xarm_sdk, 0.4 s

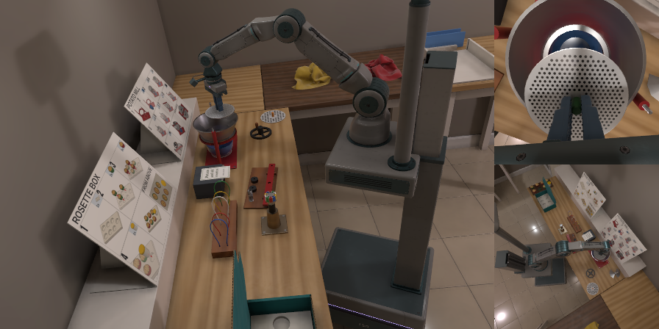R 675 37 221, 0 -1 -100, 84 -54 0, 11. Base. Camera -164 1330 995, 41 -71 -58, -90 -42 -13
arm.set_servo_cartesian([674.5, 37.2, 221.0, 179.8, 0.6, 57.1])
arm.set_gripper_position(83)
base.move(0.0, 0.0, 0.0)

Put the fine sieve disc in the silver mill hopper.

arm.set_servo_cartesian([691.1, 62.0, 174.0, 179.8, 0.7, 59.2])
arm.set_gripper_position(0)
base.move(-0.1, 0.0, 0.0)
